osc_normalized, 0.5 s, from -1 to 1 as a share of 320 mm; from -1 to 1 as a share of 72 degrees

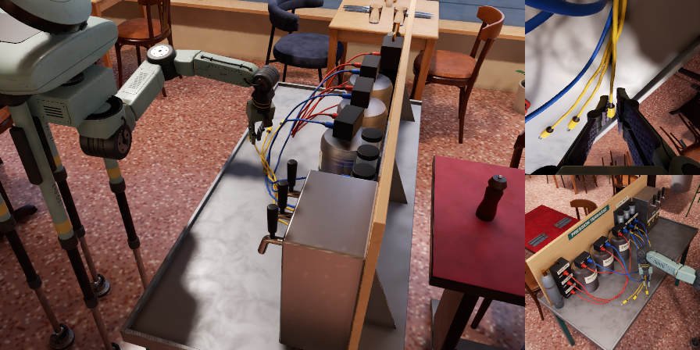R 552 366 51, -19 13 -97, -78 -62 8, 13. Base. Camera 978 -901 922, -24 75 -62, 95 30 0

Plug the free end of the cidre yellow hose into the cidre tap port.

[0.003, -0.006, -0.080, 0.001, 0.001, -0.007, 0.79, 0.000, 0.000, 0.000]
